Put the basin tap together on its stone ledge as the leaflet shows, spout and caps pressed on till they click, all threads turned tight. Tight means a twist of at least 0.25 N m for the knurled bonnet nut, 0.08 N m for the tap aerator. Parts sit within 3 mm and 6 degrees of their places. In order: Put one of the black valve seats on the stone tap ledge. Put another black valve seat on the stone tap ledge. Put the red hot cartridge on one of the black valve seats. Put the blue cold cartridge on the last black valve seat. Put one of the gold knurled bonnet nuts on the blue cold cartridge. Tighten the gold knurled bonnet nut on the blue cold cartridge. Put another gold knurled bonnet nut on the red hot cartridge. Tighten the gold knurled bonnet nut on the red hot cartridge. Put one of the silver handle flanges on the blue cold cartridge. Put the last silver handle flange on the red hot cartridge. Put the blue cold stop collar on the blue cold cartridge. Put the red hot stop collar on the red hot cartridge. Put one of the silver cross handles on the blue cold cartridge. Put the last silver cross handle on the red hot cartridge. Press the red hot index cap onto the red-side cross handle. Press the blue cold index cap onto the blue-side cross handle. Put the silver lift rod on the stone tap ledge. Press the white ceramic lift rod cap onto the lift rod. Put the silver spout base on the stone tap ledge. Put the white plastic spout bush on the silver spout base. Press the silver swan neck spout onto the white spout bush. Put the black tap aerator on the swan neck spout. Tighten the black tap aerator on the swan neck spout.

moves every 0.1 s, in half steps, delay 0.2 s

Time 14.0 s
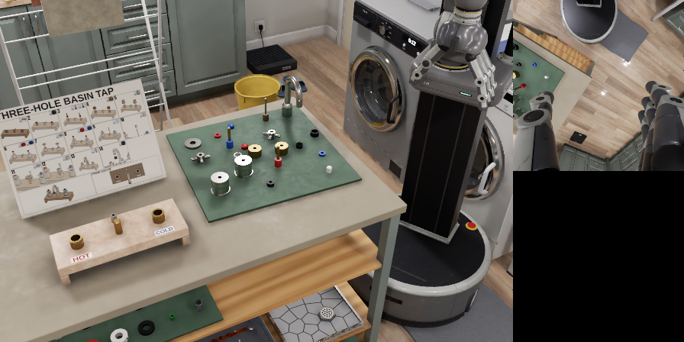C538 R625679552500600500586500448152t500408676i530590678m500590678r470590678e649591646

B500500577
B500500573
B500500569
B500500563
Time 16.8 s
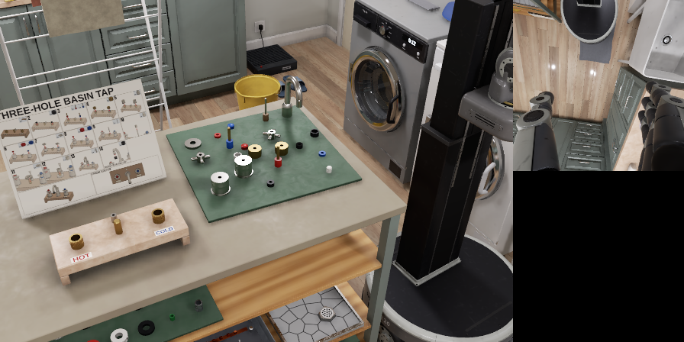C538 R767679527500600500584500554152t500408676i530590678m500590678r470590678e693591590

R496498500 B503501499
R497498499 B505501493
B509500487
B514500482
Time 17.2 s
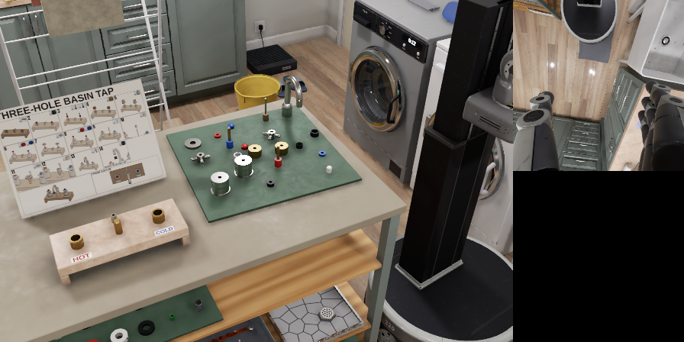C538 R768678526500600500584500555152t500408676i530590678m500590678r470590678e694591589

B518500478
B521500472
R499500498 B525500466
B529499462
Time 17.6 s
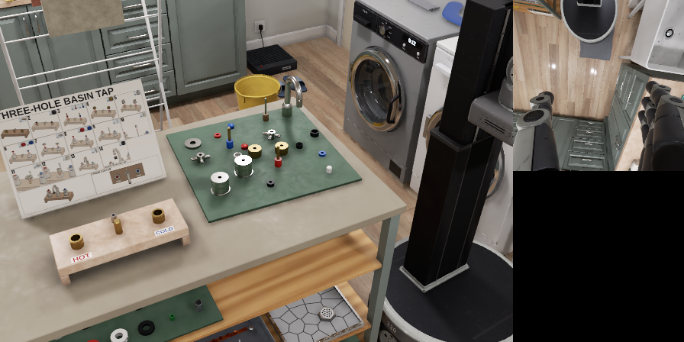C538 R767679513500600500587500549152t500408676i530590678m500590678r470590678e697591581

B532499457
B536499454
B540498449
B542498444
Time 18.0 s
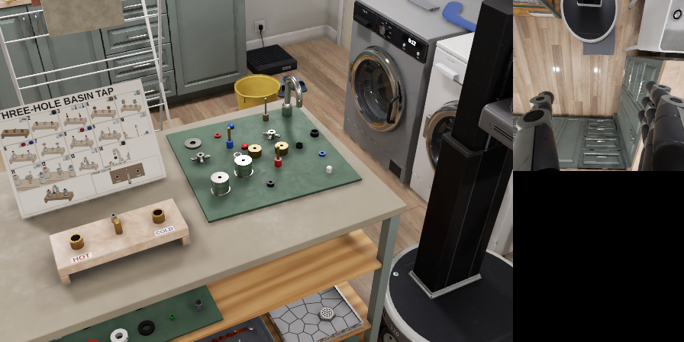C538 R761678491500600500592500539152t500408676i530590678m500590678r470590678e700591567

R498502496 B545497441
B548497438
B551497436
B554496433
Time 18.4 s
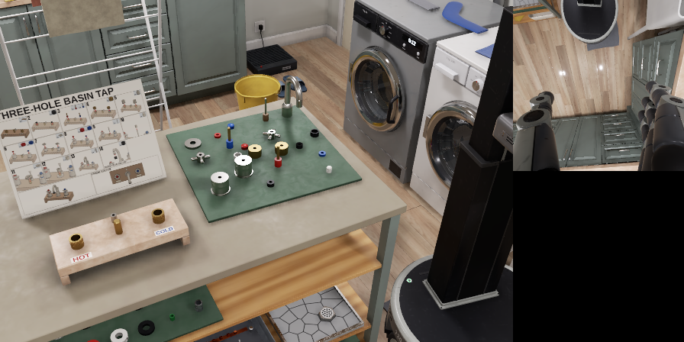C538 R749679461500600500598500522152t500408676i530590678m500590678r470590678e702591546

B556496430
B558496428
B560495426
B563495424
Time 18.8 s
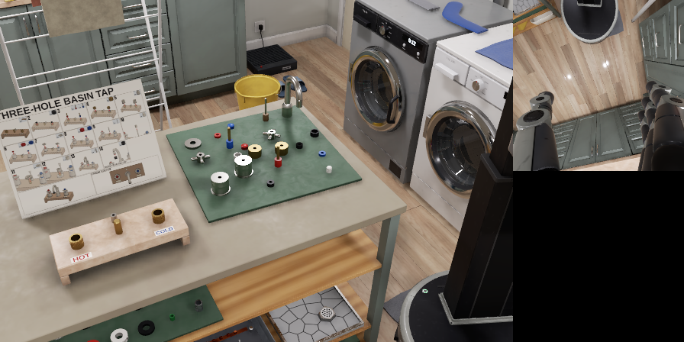C538 R727679427500600500600500500152t500408676i530590678m500590678r470590678e699591520

B564495424
B565495421
B566494419
B567494419
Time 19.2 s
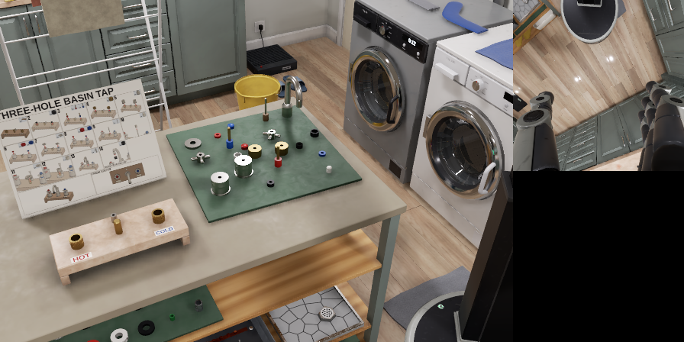C538 R693679395500600500597500476152t500408676i530590678m500590678r470590678e689591492

B568494419
R498500501 B568494419
B569494417
B569494417
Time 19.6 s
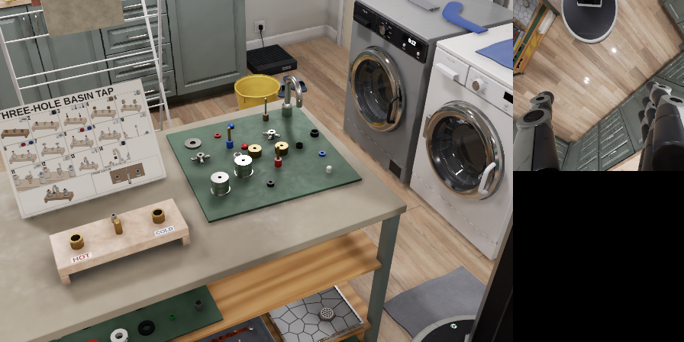C538 R650679371500600500588500452152t500408676i530590678m500590678r470590678e671591466

B568494417
B568494418
R499498503 B567494419
B566494420
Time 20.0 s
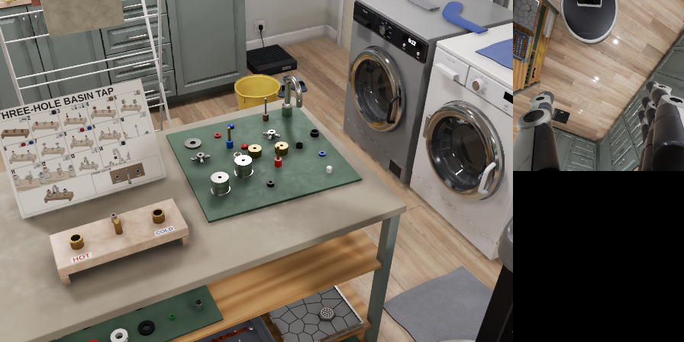C538 R602679359500600500572500431152t500408676i530590678m500590678r470590678e647591445

B565494421
B564495423
B563495426
B561495427
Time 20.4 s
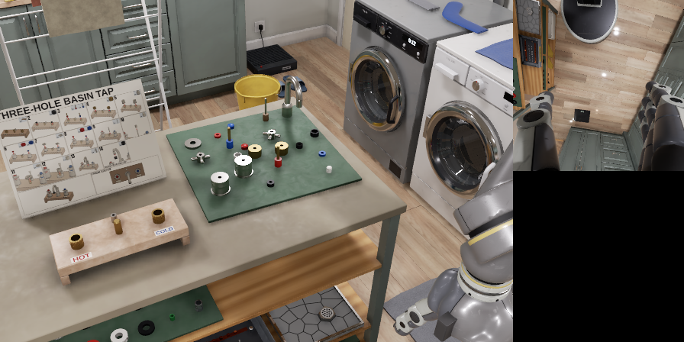C538 R554679359500600500552500415152t500408676i530590678m500590678r470590678e620591431

B559495429
B557496433
B555496437
B552496439
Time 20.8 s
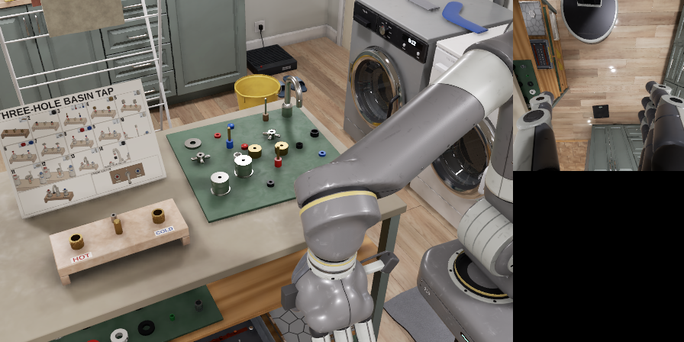C538 R516679369500600500534500406152t500408676i530590678m500590678r470590678e599591426

B549497443
B547497447
B544497449
R500500500 B540498454
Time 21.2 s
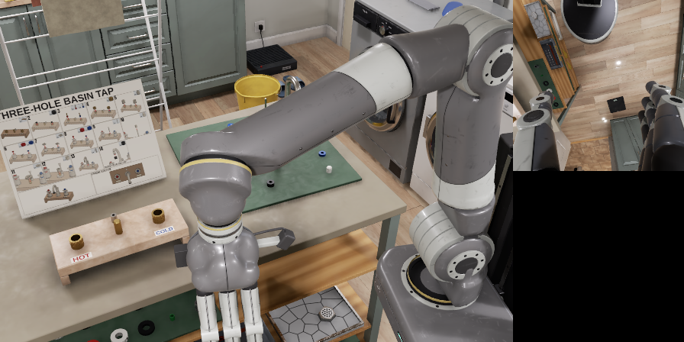C538 R479679388500600500512500401152t500408676i530590678m500590678r470590678e568591425

B538498460
B535498463
B531499467
B527499472
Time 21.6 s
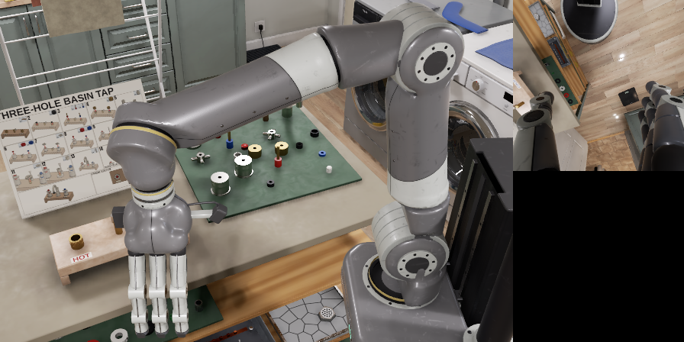C538 R456679405500600500497500400152t500408676i530590678m500590678r470590678e550591429

R504498498 B523499475
B520499480
B516500484
B512500488
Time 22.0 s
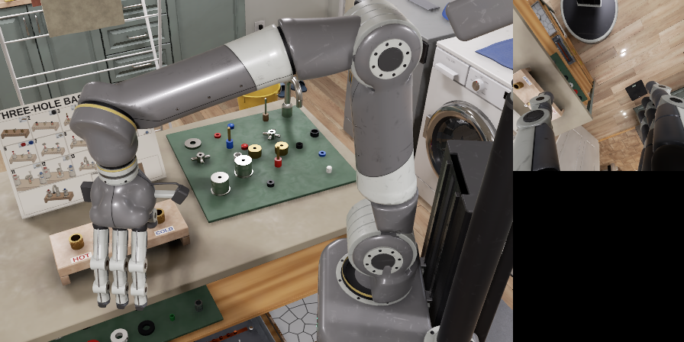C538 R444679416500600500488500401152t500408676i530590678m500590678r470590678e539591432

B509500490
B505500493
R500500500 B501500495
B500500490
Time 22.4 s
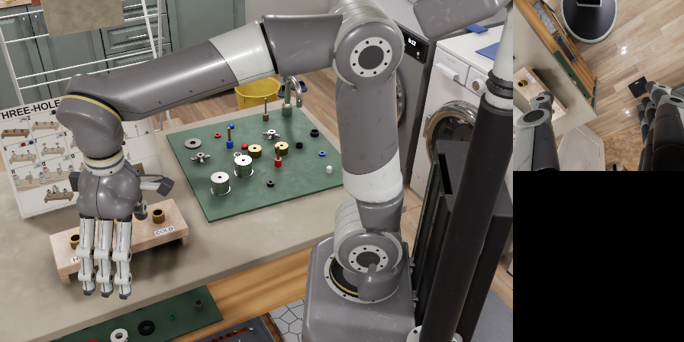C538 R439679420500600500485500401152t500408676i530590678m500590678r470590678e535591433

B500500480
B500500471
B500500462
R501500502 B500500453
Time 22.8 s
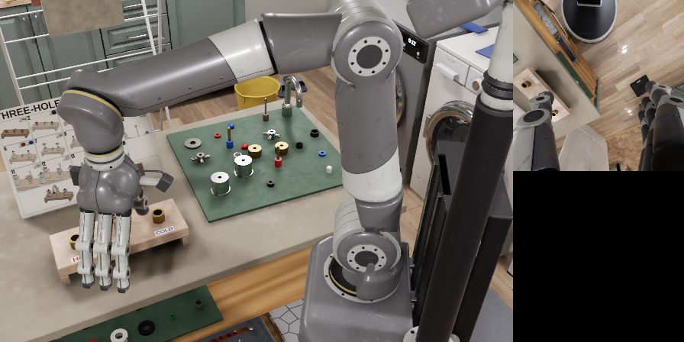C538 R439679425500600500482500402152t500408676i530590678m500590678r470590678e535591434

B499500446
B499500439
B500500433
B500500429
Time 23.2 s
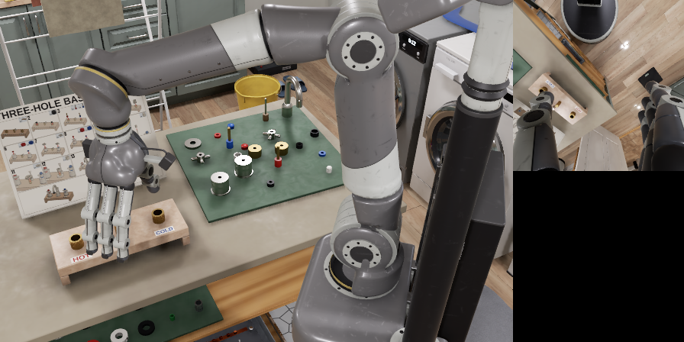C538 R439679447500600500465500406152t500408676i530590678m500590678r470590678e536591439

R499500503 B500500425
B499500422
B499500421
B500500422
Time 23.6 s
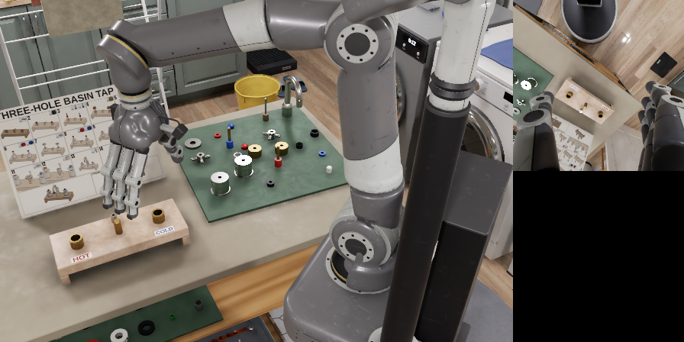C538 R446679475500600500444500417152t500408676i530590678m500590678r470590678e538591445

B500500423
R500500500 B499500425
B499500429
B500500434
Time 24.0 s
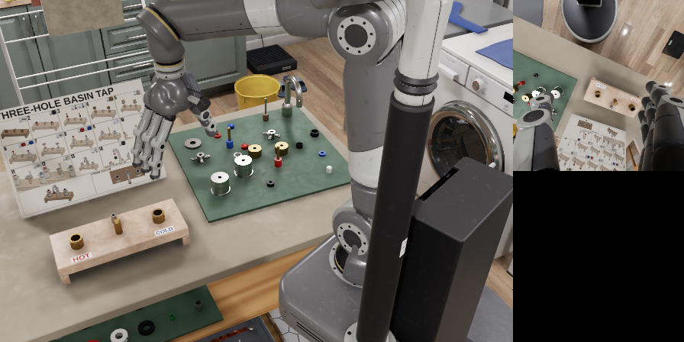C538 R459679501500600500426500432152t500408676i530590678m500590678r470590678e542591450

B500499441
B499499449
B499499456
B500499464
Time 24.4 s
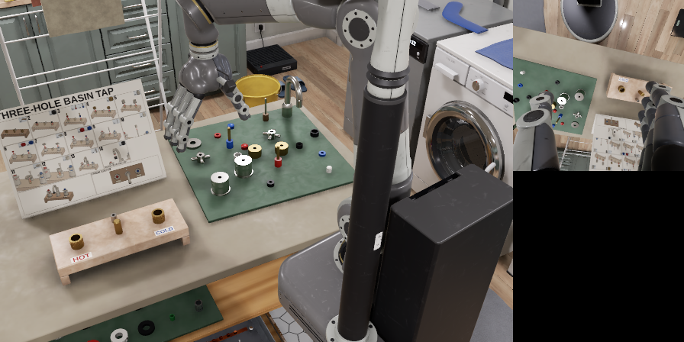C538 R474679519500600500415500447152t500408676i530590678m500590678r470590678e546591454

R497500499 B500499474
B499499484
R498500496
hold
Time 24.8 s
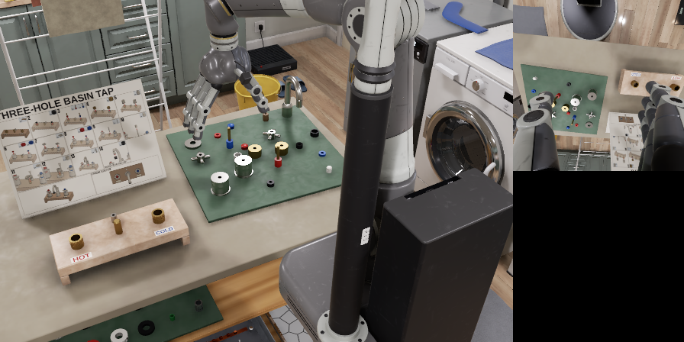C538 R481679526500600500411500455152t500408676i530590678m500590678r470590678e548591455

hold
hold
hold
B500500500
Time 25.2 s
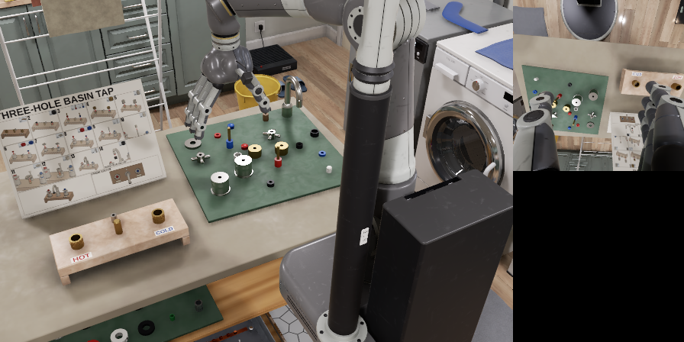C538 R481679526500600500411500455152t500408676i530590678m500590678r470590678e548591455

Ri500506497r500506497
Ri500517492r500517492
Ri500522488r500522488
Ri500522487r500522487
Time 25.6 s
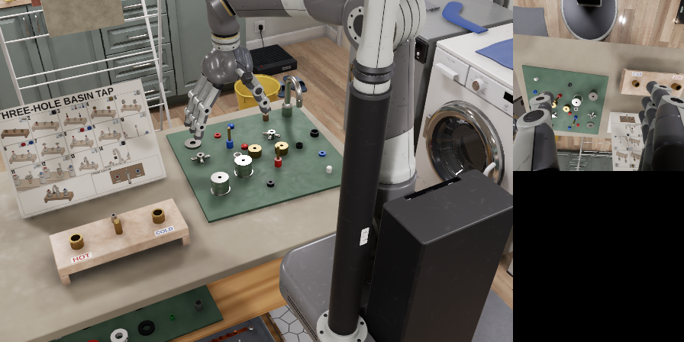C538 R481679526500600500411500455152t500408676i530597675m500590678r470597675e548591455

Ri500517488r500517488
Ri500513490r500513490
hold
hold
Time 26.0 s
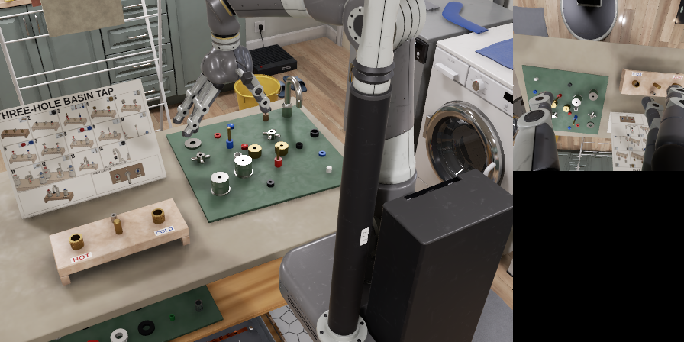C538 R481679526500600500411500455152t500407676i530621661m500590678r470621661e548591455

R501502502
R502506504
R503510505
R504514507500498500500
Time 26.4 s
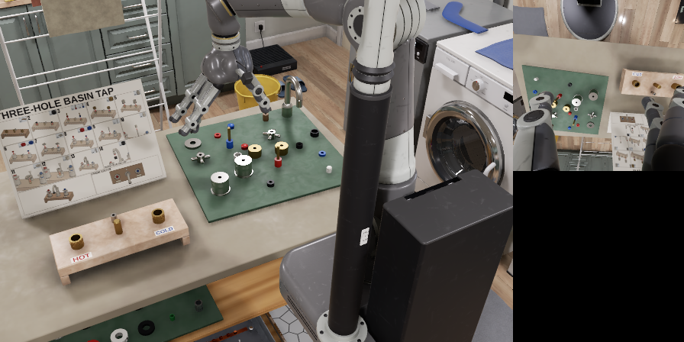C538 R482679526500600500411500455152t500407676i530624657m500590678r470624657e548591455

R507518510
R509522513500498500500
R509528518500496500500
R510534519500496500500
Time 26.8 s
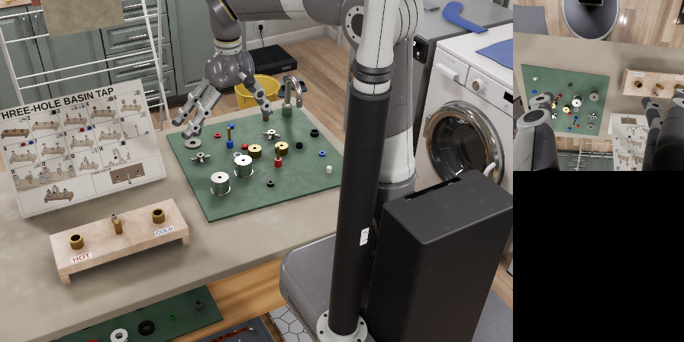C538 R483683528500600500411500454152t500407676i530624657m500590678r470624657e547592457

R513536520500496500500
R513536520
R513536520501496502500
R512536519
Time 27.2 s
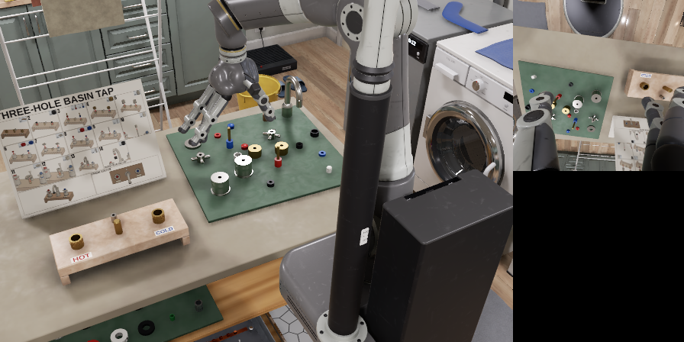C538 R485691533500600499413500451152t500407676i530624657m500590678r470624657e546592461

R512534519500496500500
R513534520502496499500
R511536521502496499500
R513536520500496500500
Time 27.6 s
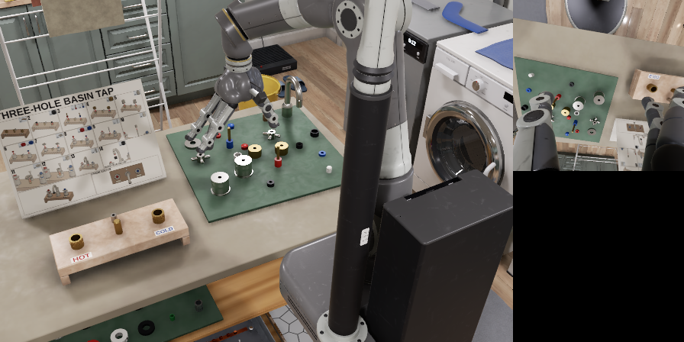C538 R488699537500600500414500448152t500407676i530624657m500590678r470624657e544593465

R513536520501496502500
R513536520501496502500t500504500m500496500
R513536520t500512500m500488500
R511536521500496500500
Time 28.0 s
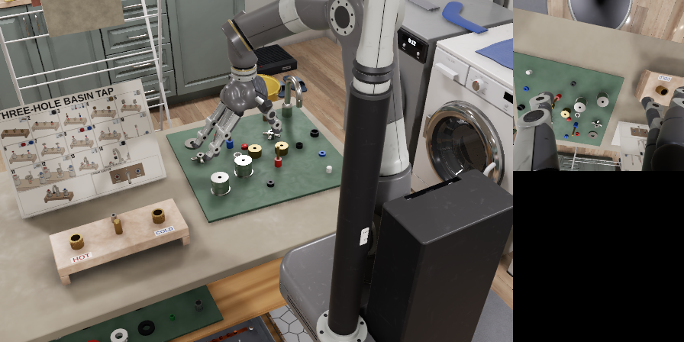C538 R491707542500600500416500446152t500408676i530624657m500589678r470624657e543595470

R511536521t500510499m500490499
R513536520502496499500t500508499m500490499
R513536520503496501500t500507500m500489500
R512534519501496502500t500507500m500488500
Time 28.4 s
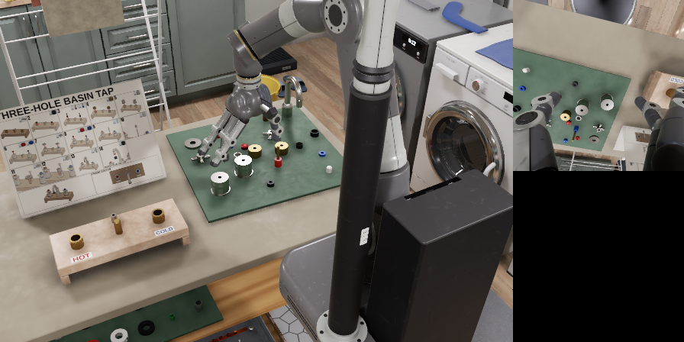C538 R493716547500600500418500443129t500422676i530624657m500574678r470624657e541597476

R512536519500496500500t500507500m500487500
R513536520500496500500t500507500m500488500
R513536520t500508499m500488500
R513534520500496500500t500508499m500488500
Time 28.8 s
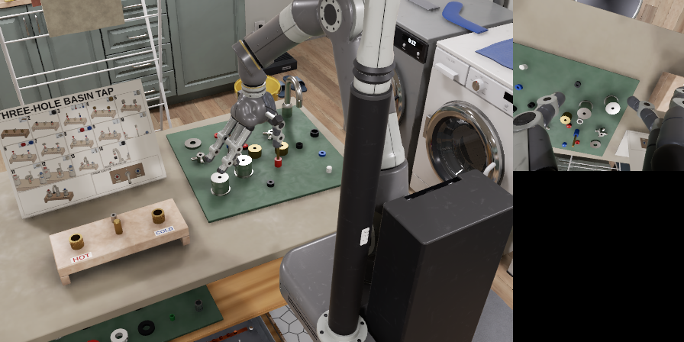C538 R496724551500600499419500441106t500430676i530624657m500559678r470624657e540599482

R513536520t500509500m500488496
R511536521503496501500t500509500m500488490
R511536521503496501500t500510500m500487483
R512536519500496500500t500510500m500489486
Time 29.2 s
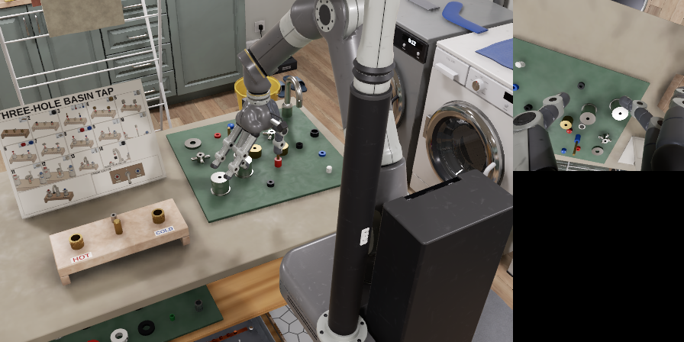C538 R499732556500600500421500439081t500439676i530624657m500543674r470624657e539602489

R513536520500496500500t500510500m500489492
R513536520t500512493m500490498
R512536519500496500500t500512488m500495500
R510534519t500512484m500495500
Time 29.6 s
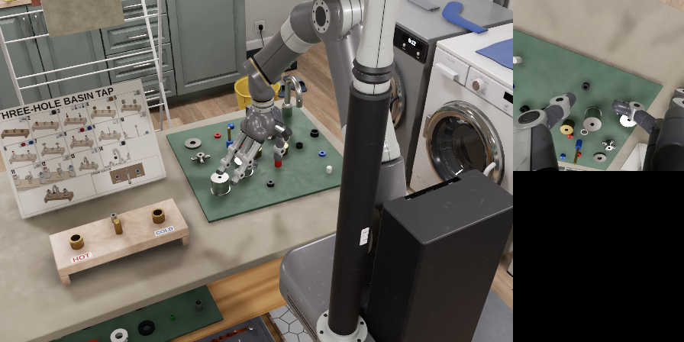C538 R501740560500600499423500437054t500451675i530624657m500529660r470624657e538606495

R510536519503496501500t500512487
R511534517t500509493
R509530513500498500500t500507497
R507528512500498500500t500505500
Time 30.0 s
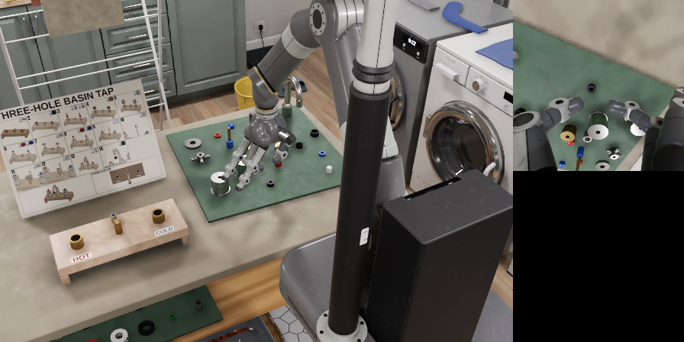C538 R504748564500600500424500435034t500467658i530624657m500524660r470624657e538611501

R505524509t500505501
R505516504t500504500m500498499
R502510504t500505499i500498502m500494498r500498502
R501506502500498500500t500500499i500500499m500498500r500500499
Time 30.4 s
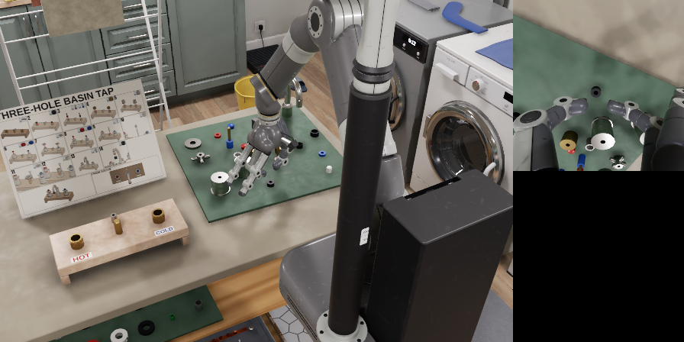C538 R505753566500600500425500434028t500472658i530624657m500524660r470624657e538614505

Rt500503499i500498502m500495498r500498502
Rt500500501i500502498m500503501r500502498
R500500500i500504496r500504496
Ri500504497r500504497
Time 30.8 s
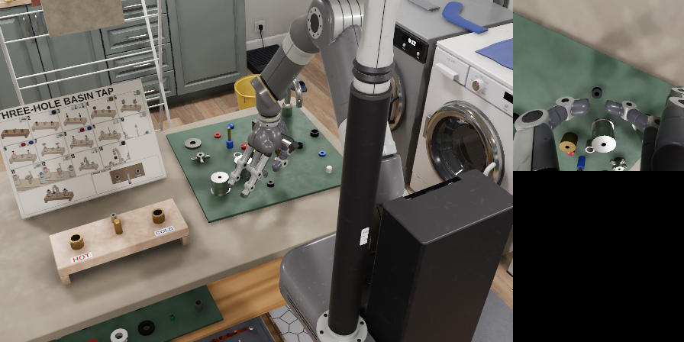C538 R505754567500600500426500433021t500475657i530621660m500519659r470621660e538614506

Ri500504497r500504497
Ri500502498r500502498
hold
hold
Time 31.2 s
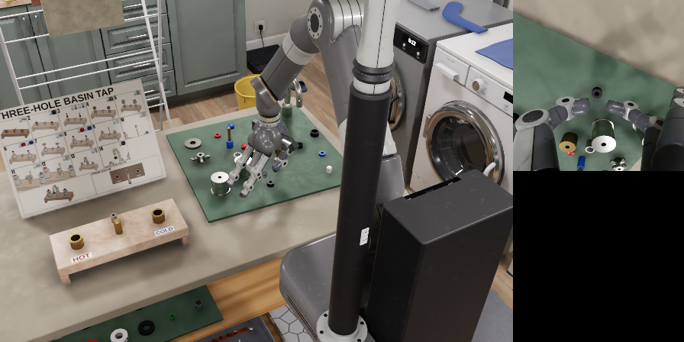C538 R505754567500600500426500433025t500474658i530625657m500523660r470625657e538614506

Ri500502498r500502498
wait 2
R502508499
R502520499
R502530499
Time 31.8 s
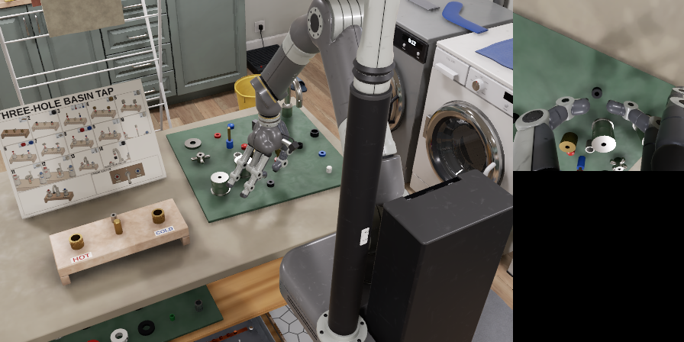C538 R505754567500600500426500433025t500474658i530622659m500523660r470622659e538614506

R500532500
R500526500
R502520499
hold
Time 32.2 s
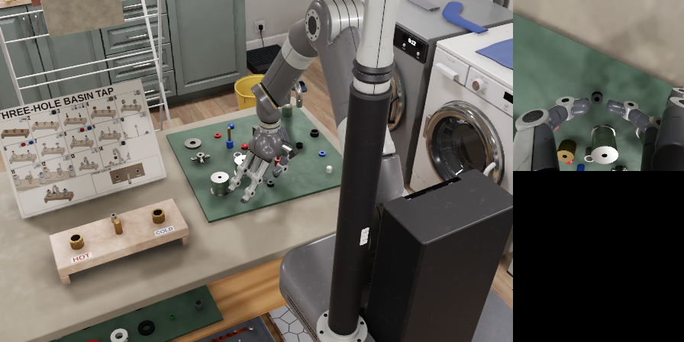C538 R505761566500600499426500433025t500474658i530622659m500523660r470622659e536618510

R500502500
hold
Rt500505500m500495500
hold
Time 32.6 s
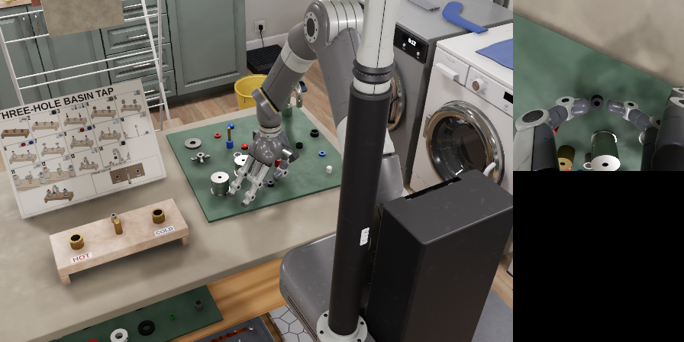C538 R505762567500600500426500433025t500474658i530622659m500523660r470622659e536618510

Rt500505500m500495500
Rt500504500m500495500
Rt500503500m500495500
Rt500503500m500495500
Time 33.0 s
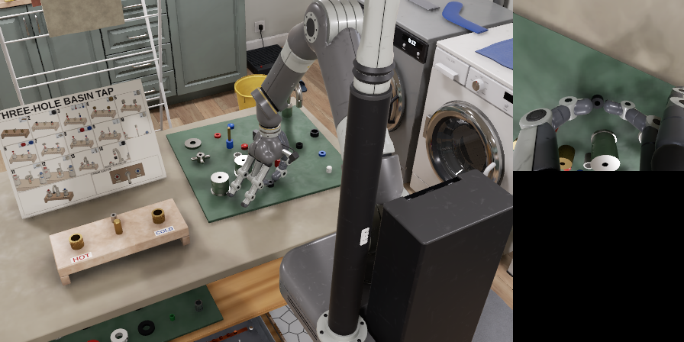C538 R505762567500600500426500433016t500479658i530622659m500518660r470622659e536618510

Rt500500499i500502498m500498499r500502498
Rt500505496i500499500m500491495r500499500
Rt500508494i500496504m500486491r500496503
Rt500510494i500493505m500484490r500493505
Rt500512494i500493505m500482490r500494504
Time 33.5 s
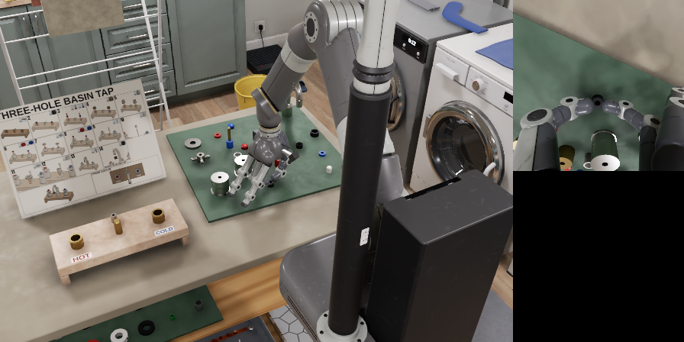C538 R505762567500600500426500433013t500480658i530619662m500515660r470619662e536618510

Ri500492506r500496503
Ri500492505r500499500
Ri500492505r500501499
Ri500496503
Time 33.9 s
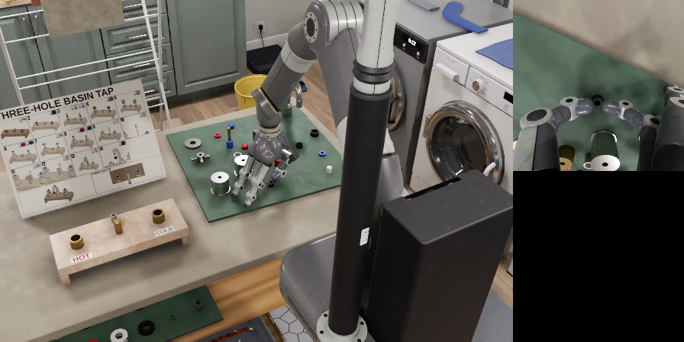C538 R505762567500600500426500433012t500480659i530611668m500515660r470608671e536618510

R500494500i500494503r500502499
R500480500t500512493i500496502m500483490
R493456495i500502499
R481428490
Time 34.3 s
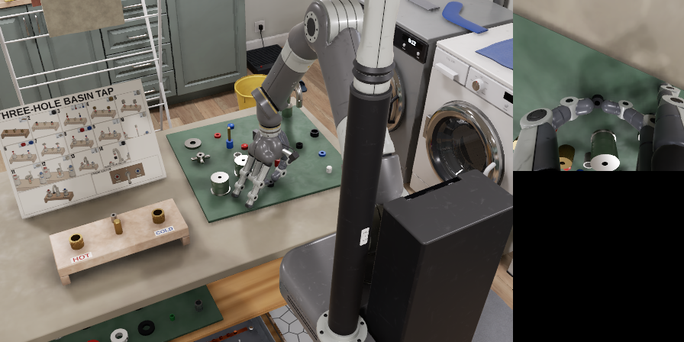C538 R505761566500600499426500433012t500480659i530603673m500515660r470605672e537617509

R464422478
R444436466
R426456458
R416472452500502500500
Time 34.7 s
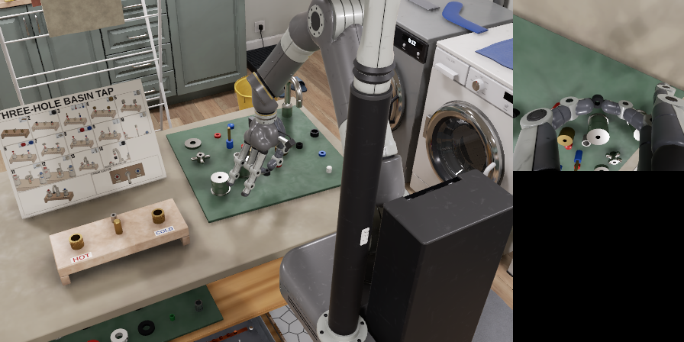C538 R500747563500600500426500433012t500480659i530606672m500515660r470608671e536610500

R412480449
R411484448
R409484448
R410484450
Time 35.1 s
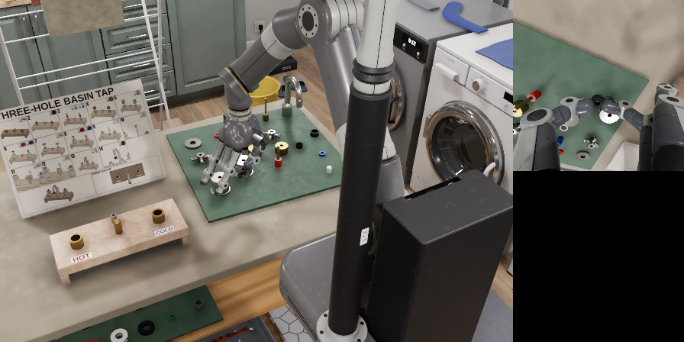C538 R481740552500600500425500434012t500480659i530606671m500515660r470608671e529608494

R412484449
R411482448
R411484448e457508480
R411486448
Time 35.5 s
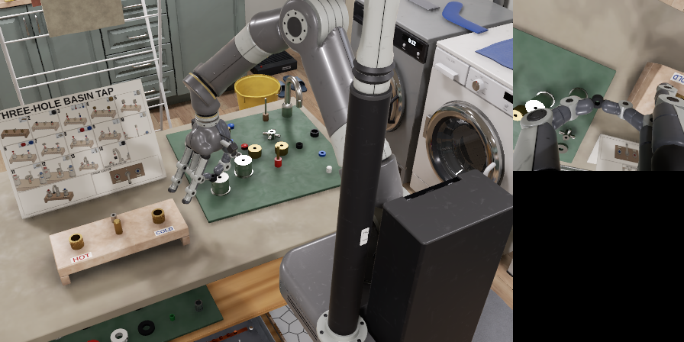C538 R461737540500600500425500434012t500480659i530606671m500515660r470608671e521608490

R411486448
R410486450500502500500
R412490449
R409492448
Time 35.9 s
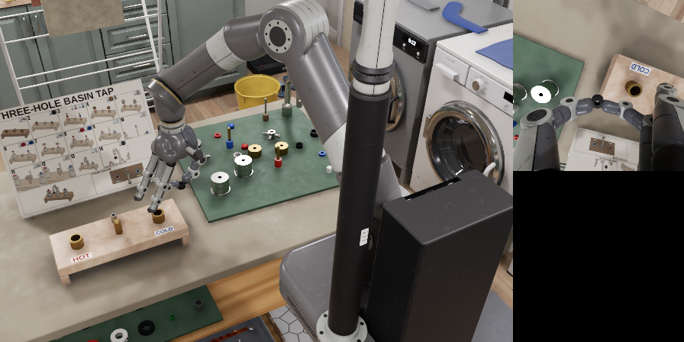C538 R444734530500600500425500434012t500480659i530606671m500515660r470608671e514610486

R409494448
R411498448
R411500448
R409500448
